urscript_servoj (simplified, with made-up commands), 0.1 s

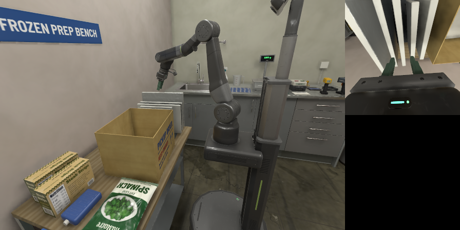R joints 19 25 77 9 60 -27, 565 -214 388, 34 2 -94, -7 100 0, 42. Torso joints 539. Base. Camera 60 890 650, 32 -87 -38, -94 -33 -5
servoj([0.3388, 0.4374, 1.3382, 0.1576, 1.0477, -0.4689])
rq_move(158)
set_torso([0.539])
set_base([0.000, 0.000, 0.0000])

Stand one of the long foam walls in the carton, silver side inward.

servoj([0.3362, 0.4857, 1.3792, 0.1660, 0.9589, -0.4830])
